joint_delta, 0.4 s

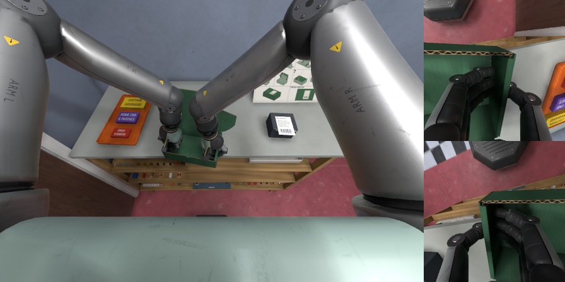R joints 112 -9 -136 100 -48 18 114, 444 -20 862, -3 -18 -98, 19 97 -18, 4, tips 0 -14 144, 23 7 143, 0 7 143, -23 7 142. L joints 112 12 -144 106 -52 5 74, 499 199 859, 6 24 -97, 20 95 25, 4, tips 0 15 145, 23 -7 143, 0 -7 143, -23 -7 143. Torso joints 753. Base. Head 0 57. Camera 125 0 1467, 54 0 -84, 0 -100 0

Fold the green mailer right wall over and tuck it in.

R488481475419504534415497t500528484i500493498m500493498r500494498 L487500501440492536498496t500475486i500510496m500508497r500507498 B500500500
